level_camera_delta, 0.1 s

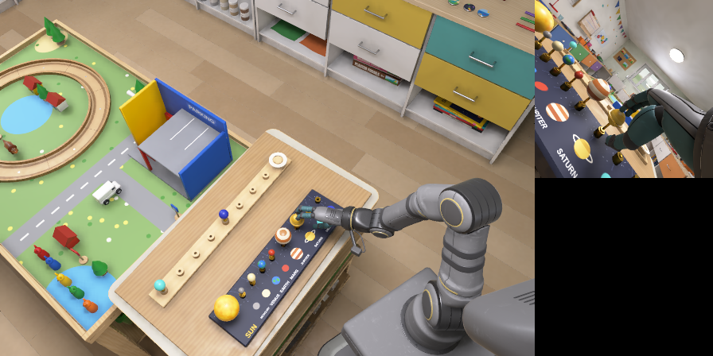R 70 1119 554, -51 84 21, -79 -55 27, 46, tips 13 12 105, 18 70 106, 4 72 105. Base. Camera 1970, -3 85 53, 100 4 0

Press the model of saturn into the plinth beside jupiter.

R500512499497500495484t500500500i499487498m500480498 B500500500
